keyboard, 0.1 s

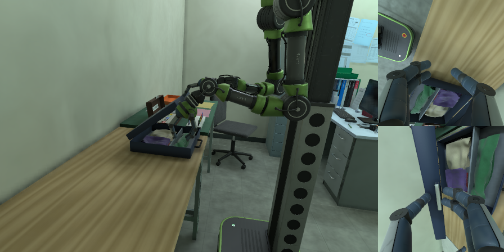R 11 258 1273, -76 64 13, 63 77 -12, 22, tips 0 -29 148, 12 12 146, -12 7 146. L -16 357 950, -15 99 2, -97 -14 -19, 38, tips 0 28 145, 12 -27 147, -12 -27 146. Base. Camera 1356, 1 31 95, 100 -5 0

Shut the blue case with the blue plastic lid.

R> z16 thumb 0 -4 -1 middle 0 2 0
